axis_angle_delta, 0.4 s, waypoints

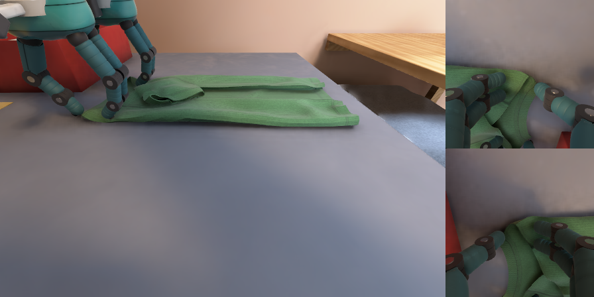R 558 178 819, 7 0 -100, 0 -100 0, 34, tips 0 -27 145, 12 24 146, -12 24 146. L 440 184 819, 9 0 -100, 0 100 0, 33, tips 0 26 146, 12 -24 146, -12 -24 146. Base. Head 0 38. Camera 184 0 941, 79 0 -62, 0 -100 0

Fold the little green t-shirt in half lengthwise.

right position: 0.0 0.0 -0.3; rotation: 0.87 0.42 0.26 0.2; gripper: 2.3; thumb: 0.0 0.6 -0.1; index: 0.0 -0.3 -0.1; middle: 0.0 -0.2 0.0
left position: 0.0 -0.1 -0.3; rotation: 0.99 0.03 0.15 0.3; gripper: 1.9; thumb: 0.0 -1.2 -0.4; index: 0.0 0.7 -0.2; middle: 0.0 0.8 -0.2
base: 0.0 0.0 0.0
head: -0.2 0.0
